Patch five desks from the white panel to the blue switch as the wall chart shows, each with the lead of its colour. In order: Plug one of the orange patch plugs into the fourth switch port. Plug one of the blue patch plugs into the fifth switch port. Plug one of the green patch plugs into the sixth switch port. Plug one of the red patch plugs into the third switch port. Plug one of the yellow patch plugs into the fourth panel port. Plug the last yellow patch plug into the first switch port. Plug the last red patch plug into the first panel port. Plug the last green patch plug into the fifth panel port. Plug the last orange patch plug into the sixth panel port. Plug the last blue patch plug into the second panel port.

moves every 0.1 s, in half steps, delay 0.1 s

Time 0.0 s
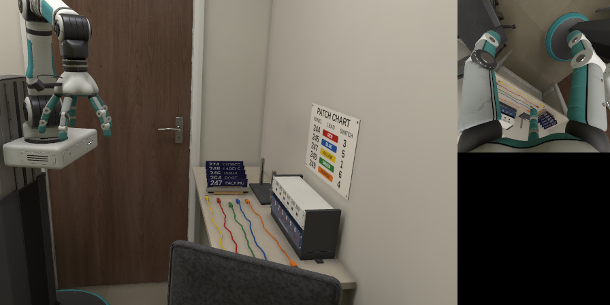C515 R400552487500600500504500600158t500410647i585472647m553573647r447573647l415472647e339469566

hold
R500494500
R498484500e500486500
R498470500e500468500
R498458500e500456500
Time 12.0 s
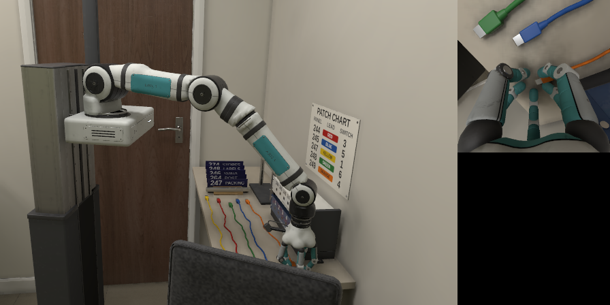C515 R558656495500600500595500531030t500477646i523492646m514519647r487518646l478493646e483527519

R499496474500484500500i493504497
R497498468500480500500
R497498466500478500500t500495503i504502502m506502502r496506504l494498504
R497498466500478500500i505503502m507502503
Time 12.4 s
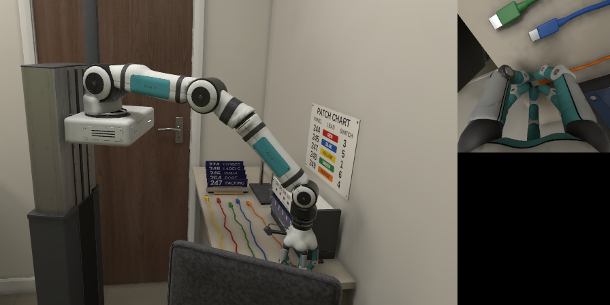C515 R558656490500600500591500541017t500483644i517491645m507516644r491512643l485495642e483529517

R499498466500478500500i506503503m508502504
R499498466500478498500i503503501m506500502
R497498470500482500500
R498496476500486500500
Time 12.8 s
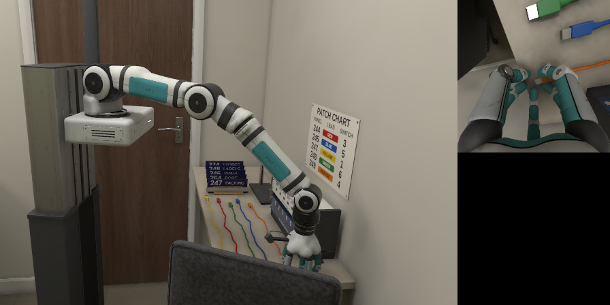C515 R558656483500600500583500555030t500478647i524493648m514520648r487518646l479494646e481533514

R499498486500490500500i498502499m501498499
Ri497502499m500497499
Rm500497498
R498496500i496502498m499497498
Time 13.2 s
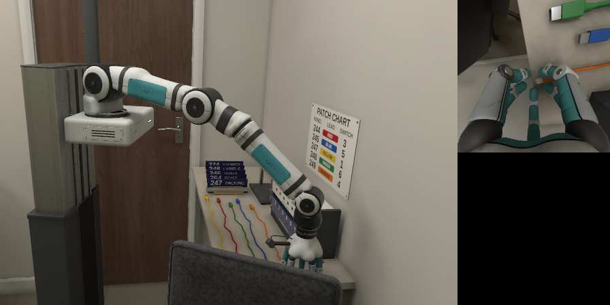C515 R558656479500600500579500562030t500478647i524493648m515520648r487518647l479493646e480536512

Ri496502498m499496498
Ri496502498
Ri496502498m499496499
hold
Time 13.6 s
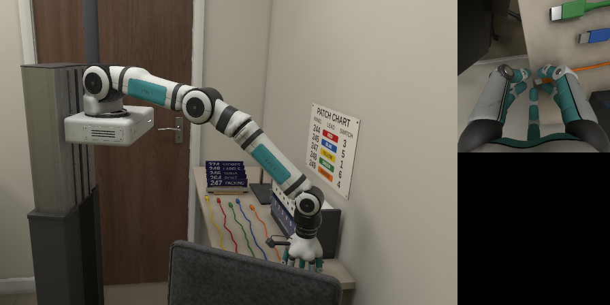C515 R558656479500600500579500561029t500478647i522492647m514519647r487518647l479493646e480536512

Ri496503498
hold
Rm500496499
Ri497504499
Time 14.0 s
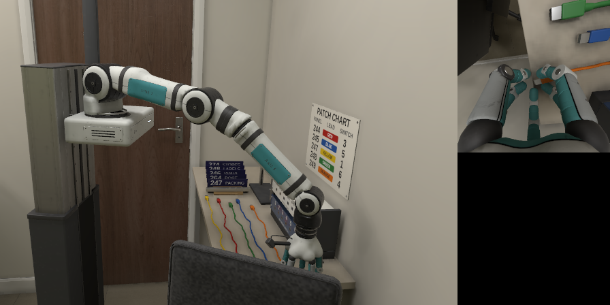C515 R558656479500600500579500561029t500478647i521492647m513519647r487518647l479493646e480536512

hold
Rt500498500i500503499m502498499r498502500l497499500
R498500500t500494500i504502499m505502499r496505500l494498500
Rt500492500i508501499m508505499r495507500l492497500
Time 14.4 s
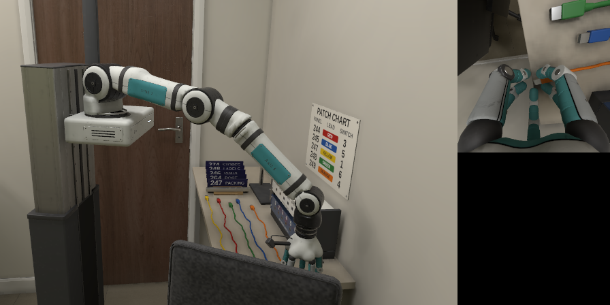C515 R558656479500600500579500561029t500477647i521492647m512519647r487518647l479493646e480536512

Ri509500499m508505499
Ri507500499m506505500
Ri504498500m502503501
Ri501498501m499502501
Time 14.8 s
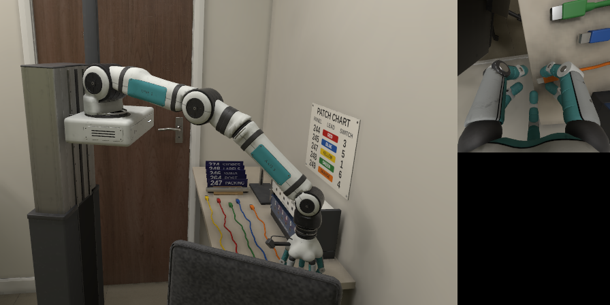C515 R558656479500600500579500561045t500470647i529493646m520523645r482525647l471491646e480536512

Ri499498501m497500501
R498494502
R498486502
R498476500
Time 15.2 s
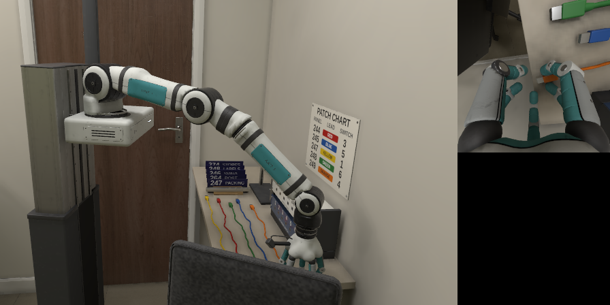C515 R558656479500600500579500561046t500470647i530491646m518525647r482525647l471490646e480536512

R496470500
R496468502502502498500
R492474501505508494500
R488480501509514491500
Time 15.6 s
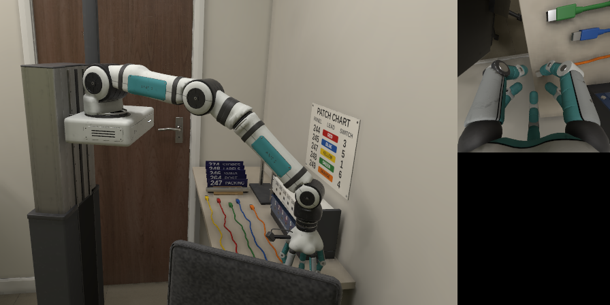C515 R558650479501600501580499560045t500470647i530491646m518525647r482525647l471490646e481529512

R486484501513518487500
R486484501514520485500
R486484501512522483500
R488484503510524483500
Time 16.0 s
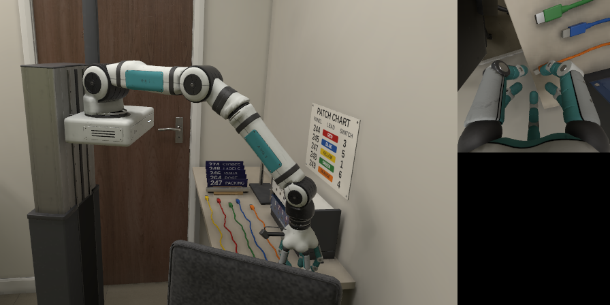C515 R556647479511599509586486548045t500470647i529491646m518525647r482525647l471490646e479520509

R488486503510524485500
R488486503507524487500
R488486503505526486500
R487486505503526486500
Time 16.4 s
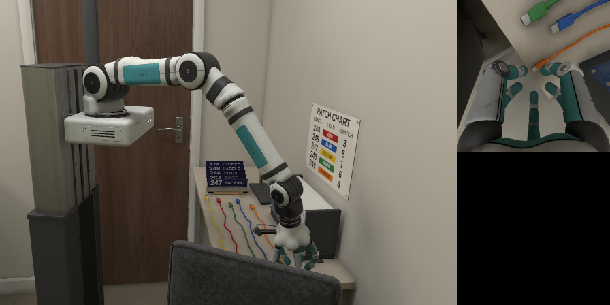C515 R554644480524596511591474531045t500470647i529491646m518525647r482525647l471490646e476511506

R487488505501526488500
R489486505499526488500
R489486505499528490500
R487486505497528490500
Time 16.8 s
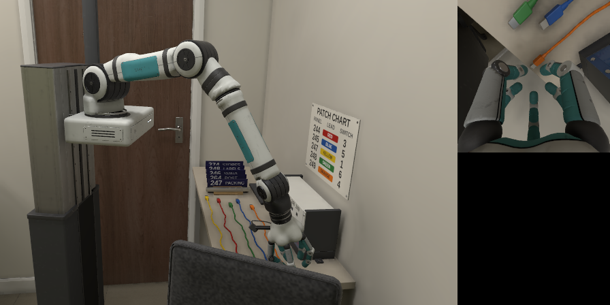C515 R552642481534594506593465512045t500470647i529491646m518525647r482525647l471490646e475504507

R489488507495528491500
R489488509493528493500
R489486511491526493500
R489486509488526495500
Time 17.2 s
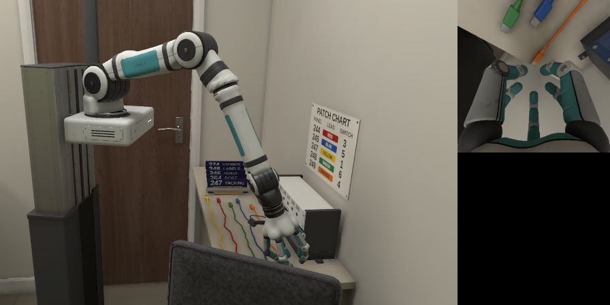C515 R550639482540592494591460494045t500470647i529491646m518525647r482525647l471490646e474498510

R489488511488526497500
R491488513486526497500
R490490515486526499500
R490492517486526501500
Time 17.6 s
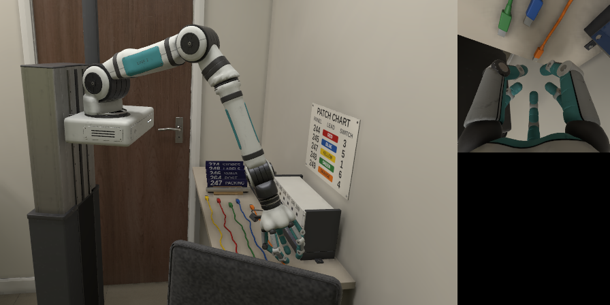C515 R549637483540589478588456481045t500470647i529491646m518525647r482525647l471490646e475493515

R494494518484526502500
R498496520484526502500
R502500522484526502500
R504502522484526502500
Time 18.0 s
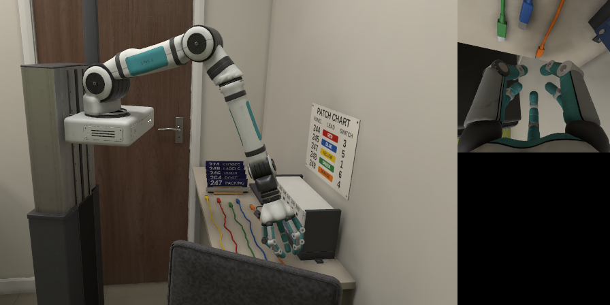C515 R548636487533586461584455469045t500470647i529491646m518525647r482525647l471490646e478493524

R504504522486526503500
R506506521488526503500
R508508521489524505500
R510508521492520503500
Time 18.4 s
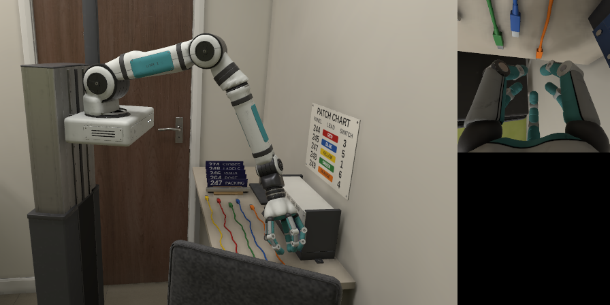C515 R549637491522582448578453459045t500470647i529491646m518525647r482525647l471490646e482498532

R512510523
R510510521498500500500
R505506513
hold
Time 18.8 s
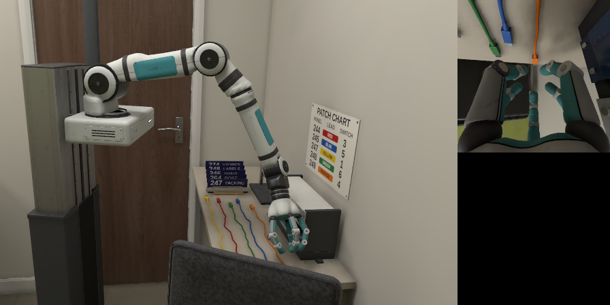C515 R552639496518581444576453456045t500470647i529491646m518525647r482525647l471490646e484503537

hold
hold
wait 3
R501516486492500497500
R507534473484498494500
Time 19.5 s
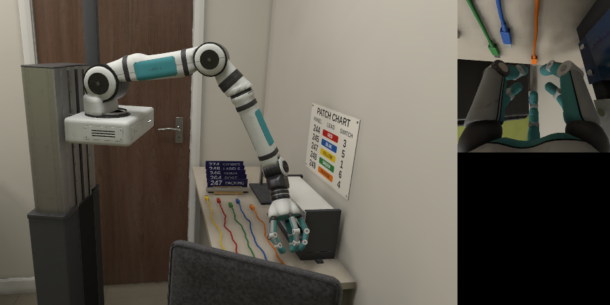C515 R552639495518580444576452456045t500470647i529491646m518525647r482525647l471490646e484504537

R508550465480498494500
R508550463480498494500
R505544468486498495500
R504530478t500502500i499500500m499498500r501498500l501501500
